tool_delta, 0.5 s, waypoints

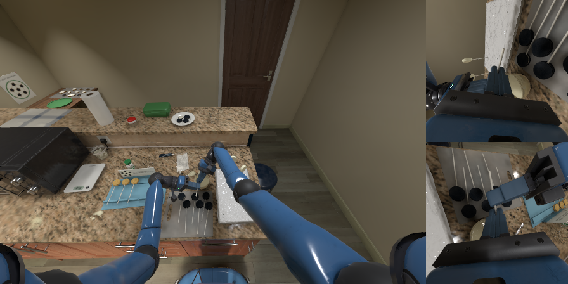R -81 731 440, -49 75 -45, -86 -50 10, 3. L -86 730 403, 87 48 11, -49 87 5, 3. Base. Camera 1775, 0 69 72, 100 0 0

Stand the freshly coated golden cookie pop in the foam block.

R500500499500500500503 L501501489499498501512 B500500500
